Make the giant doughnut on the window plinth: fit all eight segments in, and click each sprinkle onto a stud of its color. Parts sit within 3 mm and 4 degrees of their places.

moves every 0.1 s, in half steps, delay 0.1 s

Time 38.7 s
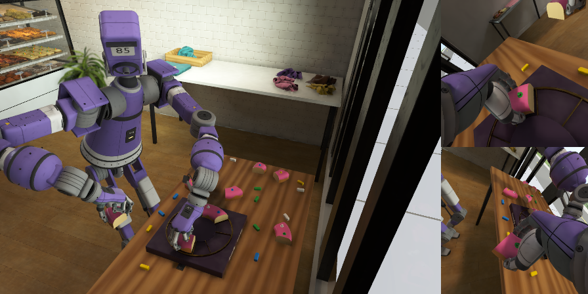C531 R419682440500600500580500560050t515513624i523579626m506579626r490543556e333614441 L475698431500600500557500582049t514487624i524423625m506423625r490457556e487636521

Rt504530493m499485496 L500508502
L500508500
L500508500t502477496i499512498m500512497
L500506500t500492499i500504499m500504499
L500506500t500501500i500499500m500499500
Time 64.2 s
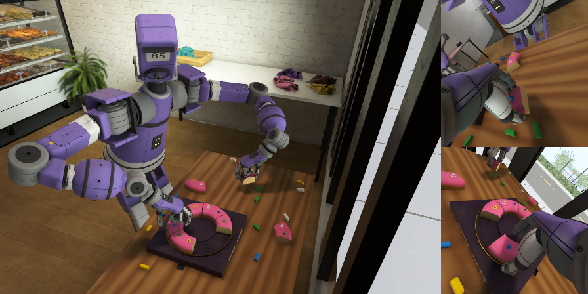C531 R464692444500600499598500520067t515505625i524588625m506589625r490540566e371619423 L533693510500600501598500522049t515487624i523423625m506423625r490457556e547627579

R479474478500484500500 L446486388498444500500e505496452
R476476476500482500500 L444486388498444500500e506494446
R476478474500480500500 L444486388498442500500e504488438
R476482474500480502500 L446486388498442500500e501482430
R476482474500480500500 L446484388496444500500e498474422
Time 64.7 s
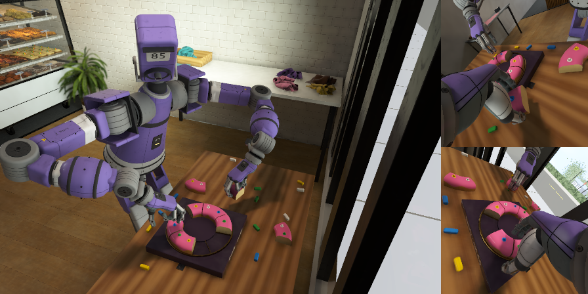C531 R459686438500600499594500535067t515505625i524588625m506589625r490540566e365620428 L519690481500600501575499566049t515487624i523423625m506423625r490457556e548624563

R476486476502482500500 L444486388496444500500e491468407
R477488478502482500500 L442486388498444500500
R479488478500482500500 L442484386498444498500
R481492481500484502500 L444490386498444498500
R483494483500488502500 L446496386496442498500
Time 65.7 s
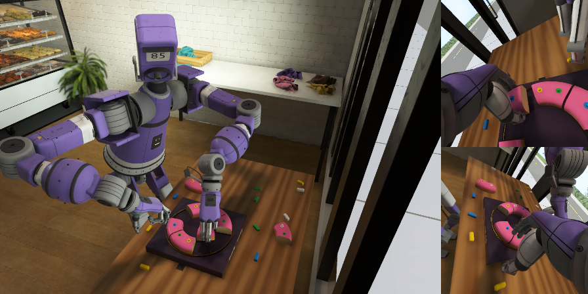C531 R449681428500600500582500558067t515505625i524588625m506589625r490540566e361621430 L492691428500600501491499600049t514487624i523423625m506422625r490457556e528624514

L497534488e483524487
R500502500 L500522494
L500510498
hold
hold
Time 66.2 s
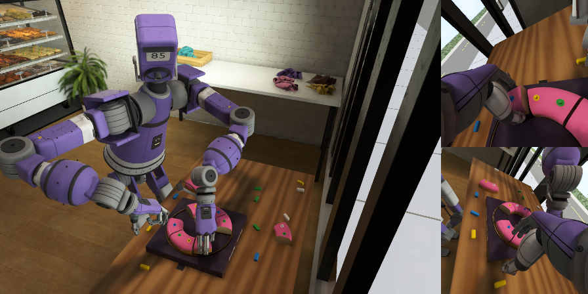C531 R449682428500600500580500560067t515505625i524588625m506589625r490540566e361620430 L491697425500600500487500599049t514487624i523423625m506422625r490457556e525628512

L500500500
hold
L496504504498500500500
L493508508
L495510508
L500510506
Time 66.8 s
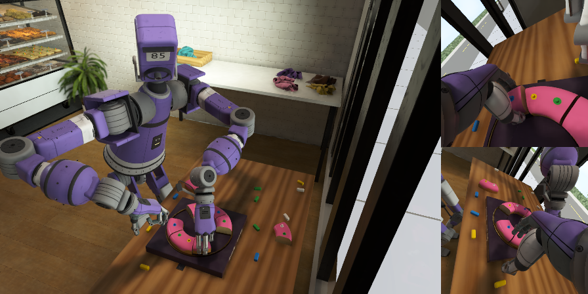C531 R449682428500600500580500560067t515505625i524588625m506589625r490540566e361620430 L490698426500600499487501599049t514487624i523423625m506422625r490457556e526629513

L500508504
L500508502
L500506500
L500508500t502477496i499512498m500512497
L500506500t501492499i500504499m500504499
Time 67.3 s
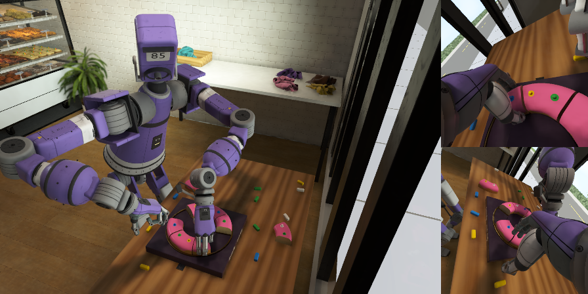C531 R449682428500600500580500560067t515505625i524588625m506589625r490540566e361620430 L490700427500600499487501599049t514487624i523423625m506422625r490457556e526630513

L500506500t500501500i500499500m500499500
L500504500t500501500i500498500
L500504500t500501500i500498500m500498500
Lt500501500i500498500m500498500
L500502500t500504500i500495500m500494500r500501502
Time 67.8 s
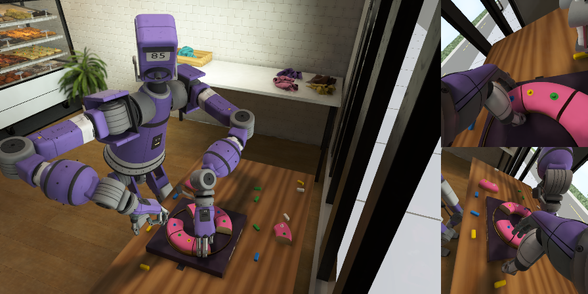C531 R449682428500600500580500560067t515505625i524588625m506589625r490540566e361620430 L490701427500600499487501599055t514490624i524420625m506420625r490457556e525631513

Lt500507500i500492500m500492500r500501505
Lt501505500r500503506
Lt501503500r500502506
Lr500501505
L500494500
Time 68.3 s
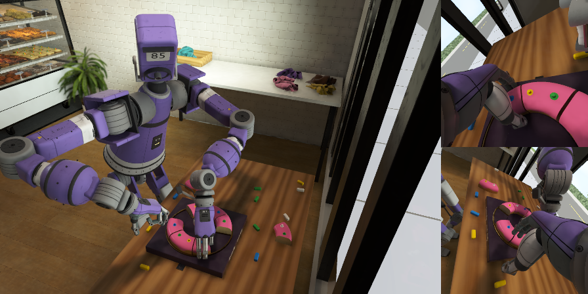C531 R449682428500600500580500560067t515505625i524588625m506589625r490540566e361620430 L490701427500600499487501599068t515496624i524412625m506412625r490460564e525631513

R502500502 L502486500r500500502
R507502509500498500500 L508472503500496500500t500499500
R517504519500496500500 L518462505500490500500
R531506538500494500500 L539454511500478500500e519468515
R544510557500490500500 L559458518500466500500e525468522
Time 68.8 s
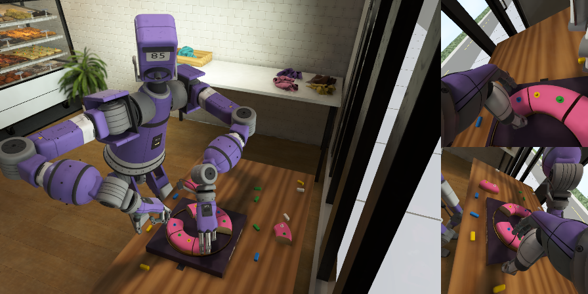C531 R452682432500600500579500561067t515505625i524588625m506589625r490540566e364619428 L494694428500600499480501598068t515495624i524412625m506412625r490460566e528627515

R556514580500486500500 L583466524500454500500e526476526
R563516597500484500500 L592482529500446500500e524490528
R565514605500484500500 L598494529500444500500e520498526
R560516613500482500500 L598504531502442500500e516504523
R552516616502482498500 L598510531502442500500e513506519
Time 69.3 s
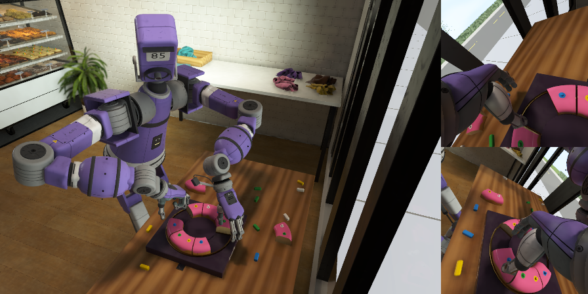C531 R468687456499600499569501572067t515505625i524588625m506589625r490540566e386617417 L518690435500600500437500578068t515495624i524412625m506412625r490460566e534624522

R546516618502482498500 L596510529500444500500e509506515
R541516621502482500500 L600514531500442500500e507508513
R537516621500482500500 L598512531500442500500
R529518620500484498500 L596512531502444498500
R523520622500482498500 L594512529502446498500
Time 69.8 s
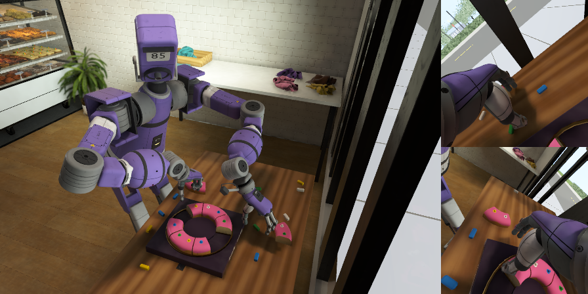C531 R478691488499600499557501582067t515505625i524588625m506589625r490540566e421619413 L543693443500600500407500536068t515495624i524412625m506412625r490460566e536627525

R516518615502484498500 L586514526500450500500
R511520605502484500500 L579514524500454500500
R506520589500488500500 L563514521500462498500
R503518566500490498500 L545514513500474498500e491504487
R501514542 L529512508500484498500
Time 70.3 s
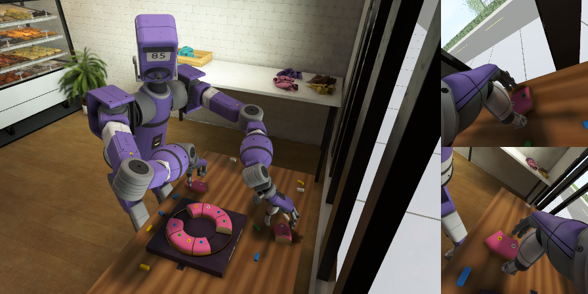C531 R481696513500600500546501589067t515505625i524588625m506589625r490540566e446631422 L561697449500600500400500500068t515495624i524412625m506412625r490460566e534630523

R500510522500496500500 L516508503500490500500
R499506508500498500500 L506504500500496500500
hold
L500500500
hold
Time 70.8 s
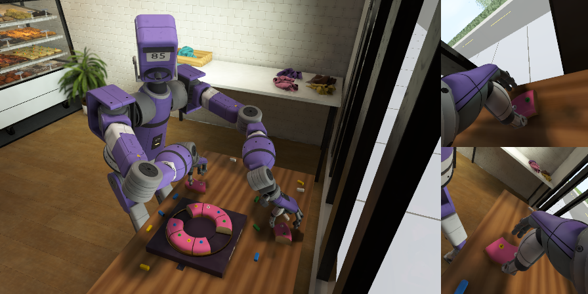C531 R481697516500600500545500590067t515505625i524588625m506589625r490540566e449634424 L564698449500600500400500496068t515495624i524412625m506412625r490460566e533630522

R500502500 L500502500
R502514498 L502512500
R504526498500498500500 L504524500
R504536498e502514504 L504536500500502498500
R502540498 L502540500
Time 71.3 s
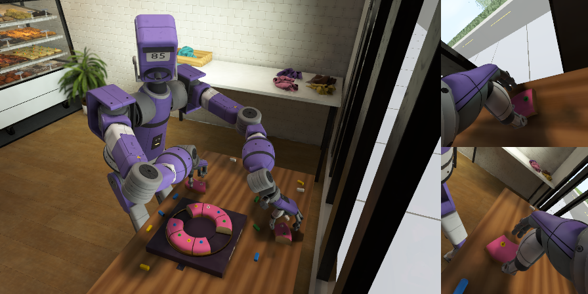C531 R481702516500600500544500590067t515505625i524588625m506589625r490540566e449636425 L564702450500600500400500496068t515495624i524412625m506412625r490460566e532633521

R500536498 L500534500
R500526500t500502500i500496500m500497500 L500526500t500497500i500504500m500503500
R500516500t500504500i500494500m500495500 L500516500t500494500i500506500m500505500
R500508500t500504500m500495500 L500508500i500506500m500505500
Rt500504500i500495500m500495500 Lt500495500i500505500m500505500
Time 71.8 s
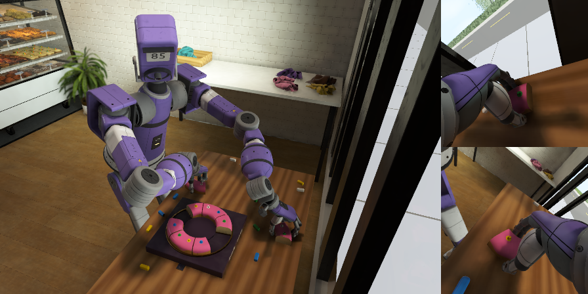C531 R481708516500600500544500590060t515509625i524583625m506584625r490540566e448640426 L564708450501600500400501497058t515491624i524418625m506416625r490460566e530636521

Rt500504500i500495500m500495500 Lt500495500i500505500m500505500
Rt500504500i500495500m500495500 Li500505500m500505500
Rt500499500i499500500m500495500 Lt500501500i500500501m500505500
Rt500504500i499498500m500498500 Lt500495500i500502500m500502499
Rt501516498i499493499m500494498r500500498 Lt501483498i499507499m500506498r500499498
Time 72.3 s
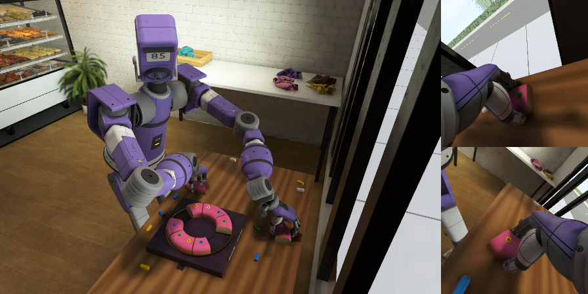C531 R481708516500600500544500590054t515510625i523579625m506579625r490540566e448640426 L564708450501600500400501497053t515489624i524421626m506422626r490460566e530636520

R500498500t501528495i499487498m500490497r500500497 Lt502471495i499513498m500511497r500500497
R500492500500498500500t502530494i499486498m499487497r500500497 L500494500t502470494i499514498m500513497r500500497
R500482498t502530494i499484498m499485497r500500497 L500486502500504500500t502470493i499516497m500515496r500500497
R503466492500496500500m499485496r500500497 L497476510500512500500r500500497
R505450482500492500500r500500497 L492470522500524500500i498516497m499515496r500500497
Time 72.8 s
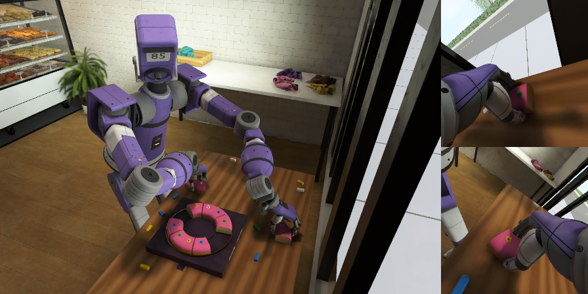C531 R482705515500600500542500591050t515513624i523578626m506578625r490540561e448636425 L564706450501600500400501501049t515486624i524422625m507421625r490460561e532635523

R513440461500480500500i499484497r500501497 L488464533500540500500r500499497e551464572
R518440439500470500500 L483464543500554502500e554460590
R526450424500468500500e473412480 L481468547500558502500e547464594
R528462418500466500500r500501498e456476477 L481474547500558502500r500499498e538470591
R527472410500460500500e453516479 L479478547500560502500e530474588
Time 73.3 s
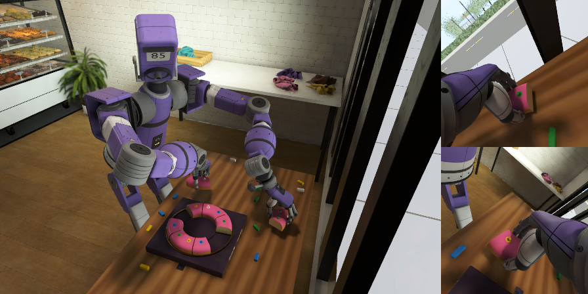C531 R486691499500600500519500598050t515512624i524578625m506578625r490542558e443617419 L560697461501600500410501544049t515486624i524422625m506422625r490458557e544626544

R529476396500452500500e469518488 L480472549500564500500e524470592
R532480386500446502500r500501499 L478472555502568500500e517470595
R534484384500446502500 L478472557502570502500e510468591
R535486380498444500500 L478470557500572502500e504464586
R535490378498444500500 L478470557500572502500
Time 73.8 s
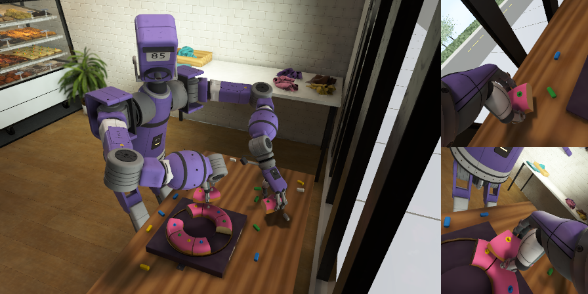C531 R495686470501600501473499596050t515512624i524578625m506578625r490543556e440619418 L554690475501600500452501588049t515486624i524422625m506422625r490458556e548618568

R535496380498444502500 L478472557502570502500
R535502378496444502500 L478470559502572502500
R532514388496448502500e560498532 L480474553500568502500
R529530398496454502500e564504537 L480476551500566502500
R522540423496464502500 L483480541500556500500
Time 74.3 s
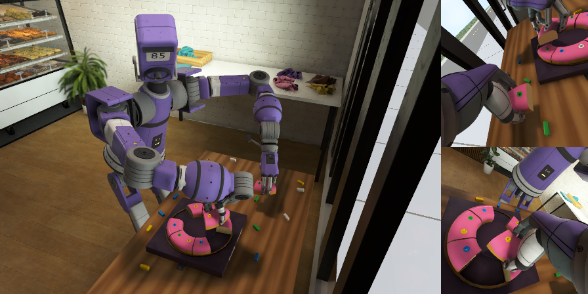C531 R503687442500600502433499575050t515512624i524578625m506578625r490543556e453621425 L548683489500600500511500599049t515486624i524422625m506422625r490458556e547613583

R512546451496476502500 L485486535500546502500
R506540474496488500500 L490492525500534502500
R503530488 L495500516502522502500
R500518496 L497504508502512500500
hold
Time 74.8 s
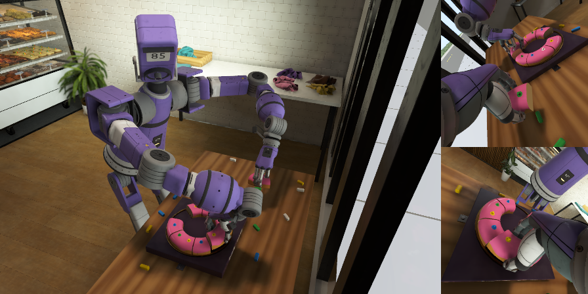C531 R505696435500600500425500567050t515512624i524578625m506578625r490543556e458626429 L546682495500600500538500593049t515486624i524422625m506422625r490458556e546616587

R500502500
hold
hold
R500506502498498502500
R502510506498498504500
R500512506
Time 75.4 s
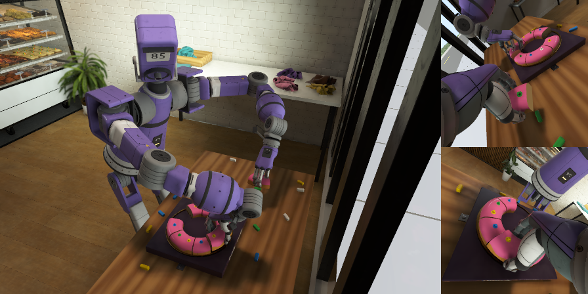C531 R505697435499600499425500566050t515512624i524578625m506578625r490543556e459627430 L546682495500600500538500592049t515486624i524422625m506422625r490458556e546616587

R498510502
R498508502
R498506502
R500506500
R500508500t502523496i499488498m500489498
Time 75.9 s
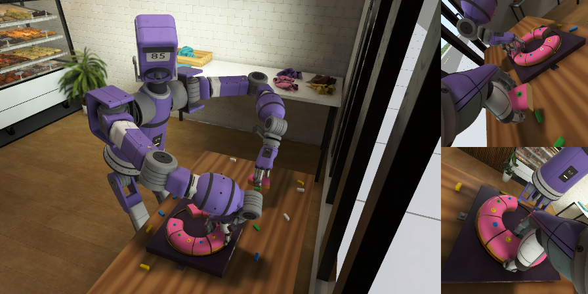C531 R505700436498600499425499566050t515512624i524578625m506578625r490543556e459628430 L546682495500600500538500593049t515486624i524422625m506422625r490458556e546616587

R500508500t501508499i500496499m500496499
R500506500t500499500i500501500m500501500
R500504500t500499500i500501500
R500504500t500499500i500502500m500502500
Rt500498500i500502500m500502500
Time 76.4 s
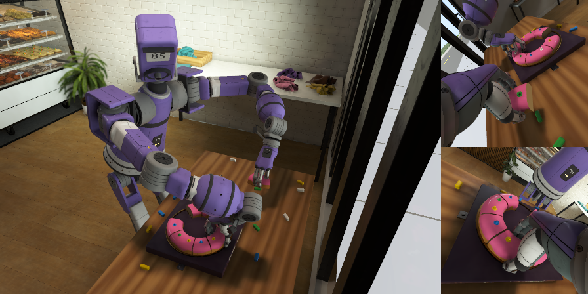C531 R505701436498600499425499566055t515510624i524580625m506580625r490543556e460629431 L546682495500600500538500593049t515486624i524422625m506422625r490458556e546616587

Rt500495500i500506500m500506500r500499502
Rt500494500i500508500m500510500r500499505
Rt500497500m500510500r500499505
Rm500508500r500499506
R500500500m500505500r500499505 L498498500t501471493r500499499
R500494500r500499504 L496492500500502500500
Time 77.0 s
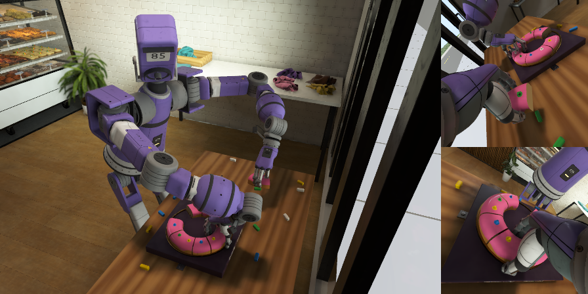C531 R505701436498600499425499566069t515505624i524588625m506591625r490541563e460629431 L546682495500600500538500593049t515486624i524422625m506422625r490458556e546616587

R500486500 L488486497500508500500
R500472500m500497501 L469484488500522500500
R498460498m500496500e493470489 L447486478500536500500e507494464
R485450483500508500500m500496500 L426490467500550500500e510496447
R468448468500518500500t500503500i500497500 L413496462500560500500e511502429
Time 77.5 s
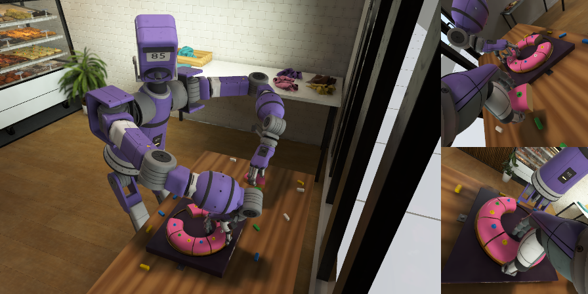C531 R504695435498600499425499566069t515505624i524588625m506590625r490540566e457624428 L538679492500600500555500584049t514486624i524422625m506422625r490457555e547615580

R445460450500532500500t500508500i500491500m500493500 L401502457500566500500e510510416
R428480439500542500500t500512500i500488500m500488500 L399508459500566500500e505514406
R417490434502548498500t500511500i500488500m500488500 L399504457500566500500e497512400
R410500439502548498500t500510500i500488500m500488500 L401506459500568500500e490512391
R409510449502550500500t500509500i500490500m500488500 L403510459500566502500e482516388
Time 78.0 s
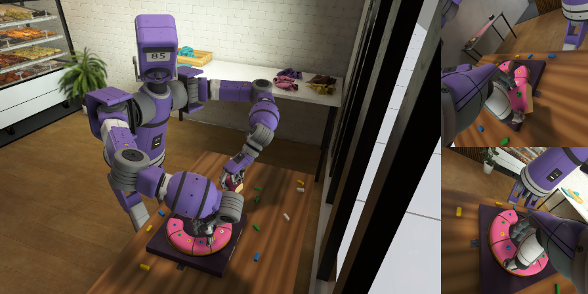C531 R488687421499600499451500587043t515517624i524574625m506576625r490540566e433619416 L513679481501600500592499539049t514486624i524422625m506422625r490457555e548618555

R409512457500550500500t500509500i500495500m500495500 L403510459500566502500e472516386
R404514463500552500500t500503500i500497500m500495500 L403508459500566500500e460514383
R404518473500552500500t500504500 L405512459500564500500e450516384
R405522481500552500500t500505499i500496499m500496499 L405518461500564500500e438518387
R411526490500552498500t500502500i500499500m500499500 L408526463500562500500e429522393
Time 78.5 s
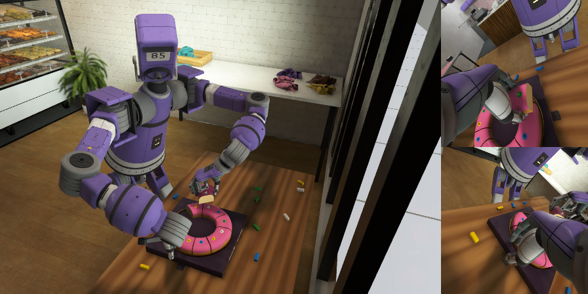C531 R463692411499600500496500600024t515527625i524566625m506566625r490540566e402620413 L487683470500600500598500480049t514486624i524422625m506422625r490457555e536622525

R422530496500546498500i500501500 L420534466498552500500e428524411
R436536501500538500500 L434544473498542500500e433540431
R458532503500526500500m500501500 L457542481498530500500e449548458
R472534504502516500500 L475542490500518500500e464552477
R488524503500508500500 L490530495500508500500e480540493
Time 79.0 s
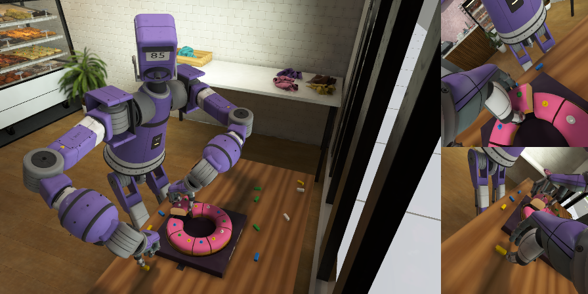C531 R447700411500600500529500596023t515528625i524566625m506566625r490540566e385621417 L470693463500600499582500443049t514486624i524422625m506422625r490457555e521632509

R494514500 L496518498e490524499
R500506500 Le498512502
Lt503470493
L502500500
R500500500
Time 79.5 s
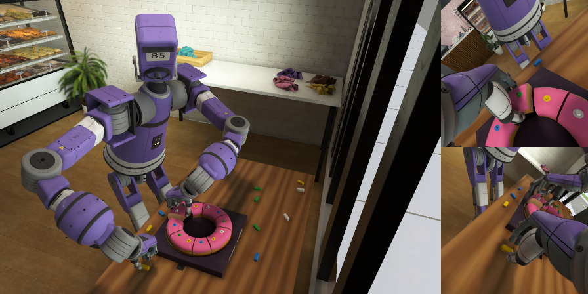C531 R446703411500600500532500595023t515528625i524566625m506566625r490540566e384622417 L469696463500600499581500442049t515486624i524422625m506422625r490457555e520636509

R500502500
R500508504 L502506500500502498500
R500516506 L506512500e496516502
R499522508502498498500 L506514498500502500500e494524502
R500522504 L504512498e496520502
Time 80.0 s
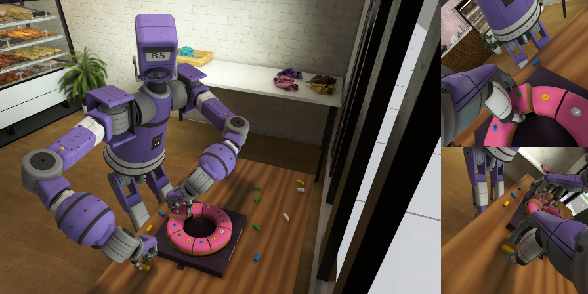C531 R445705412500600500531500595023t515528625i524566625m506566625r490540566e385623417 L470698463500600499581499441049t515486624i524422625m506422625r490457555e519638510

R500518502500500500500 L502510498e496512500
R500512502t500503500i500498500m500497500 L500506500
R500508500t500506500i500495500m500495500 L500506500
R500506500m500495500 L500508500t502477496i499512498m500511498e496512502
Rt500505500i500495500m500495500 L500508500t501492499i500504499m500504499e494514502
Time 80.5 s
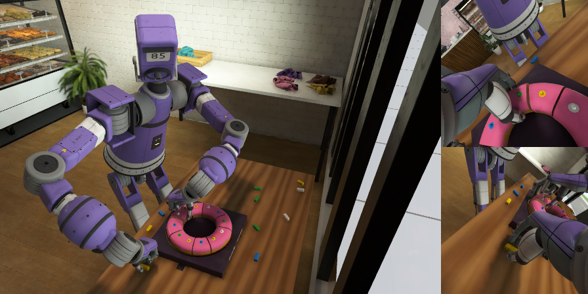C531 R445709412500600500531500595015t515532625i524563625m506562625r490540566e386624417 L470700463500600499581500441049t515486624i524422625m506422625r490457555e518641510

Rt500505500i500495500m500495500 L500506500t500501500i500499500m500499500
Rt500505500i500495500m500495500 L500504500t500501500i500499500m500499500
Rt500502499i500499499m500499499 L500504500t500501500i500498500m500498500
Rt501513495i499495498m499495497r500500499 Lt500501500i500498500m500498500
Rt502523491i498491497m499490495r500500497 Lt500506500i500495500m500495500r500501502
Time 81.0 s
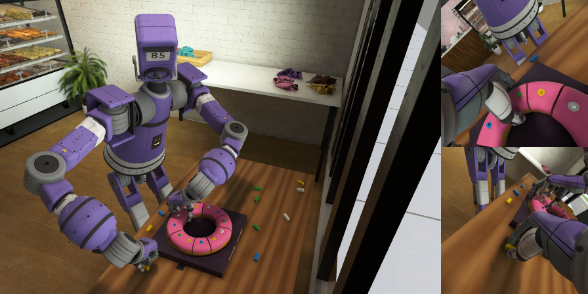C531 R446709412500600500531500595009t515534625i524559625m507559625r490540566e386623417 L470701463500600499581500441054t515488624i524419625m506419625r490457555e518642510

Rt503528487i497487495m499487493 Lt500508500i500492500m500491500r500501505
Rt503527488r500500497 Lt500506500i500494500m500494500r500501505
Ri497486494m499486493r500500497 Lt500502500r500501505
Lr500501505
R500496500r500500497 L502492500r500501505
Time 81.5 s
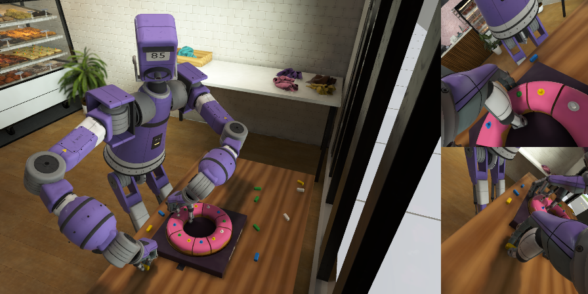C531 R445709412500600500531500595006t515537624i523559625m505558625r490540561e386623417 L470701463500600499581500441069t514496624i524412625m506412625r490459562e518642510

R500492500 L502482500r500501503
R502484500m500487494r500501497 L506466500
R506478502 L512452499
R512470505500502500500 L534442496500498500500
R517464509500506500500t502526489r500501499 L562442496t501497500i500503500m500503500
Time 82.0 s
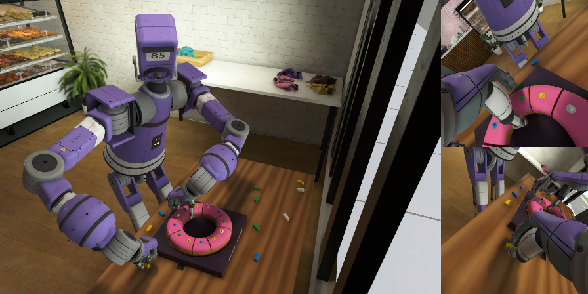C531 R446705413500600500531500595006t515537624i523559625m505558625r490541557e385622417 L472693462500600499581499441069t514495624i524412625m506412625r490460566e521638511

R531458514502510500500 L594464501502494500500t501491500i500509500m500508500e536470523
R543458519502512500500 L616486506502494500500t500488500i500512500m500512500e538478531
R552462524502514500500 L623504517500494500500t500488500i500512500m500512500e539490539
R558464526502516500500 L625510525500492500500t500490500i500512500m500512500e539496545
R562470530502516500500 L622516539500492498500t500491500i500510500m500511500e539498549
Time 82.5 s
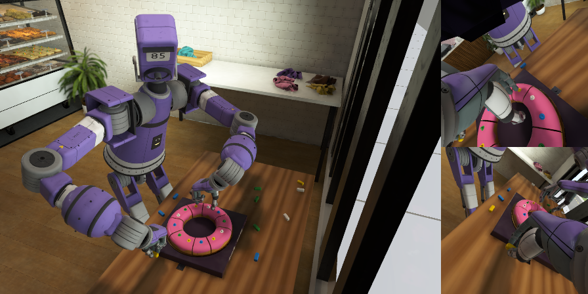C531 R456695417500600501541499591006t515536624i523559625m505558625r490542556e386620416 L499688464500600499584500445041t515482624i524426625m506425625r490460566e531633520

R566474531502518500500 L617516548500492498500t500491500i500505500m500505500e538498553
R566478531502518500500 L614516558500494500500t500497500i500503500m500503500e538498559
R560482528502516498500 L609518568502494500500i500501500e536502563
R554484526502514498500 L601518577502494498500t500494498i499505499m500505499e533502569
R545488521502514500500 L588522581500494498500t500498500i500501500m500501500e529502570
